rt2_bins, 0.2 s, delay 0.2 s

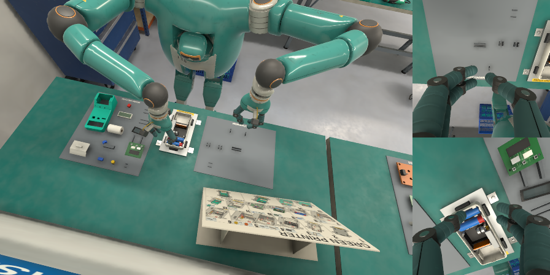R 494 -29 70, 5 0 -100, -41 -91 -2, 48, tips 0 -33 145, 12 32 147, -12 33 147. L 411 262 168, 0 0 -100, 0 -100 0, 12, tips 0 15 146, 12 -14 147, -12 -14 147. Base. Camera 815 156 761, -46 -3 -89, -21 98 8

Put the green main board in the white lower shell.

0 138 111 124 126 137 75 157 128 128 128 128 128 128 128 128 128 128 128 128 128 128 128 231 128 128 128 128 128 128 128 128 128 128 128 128
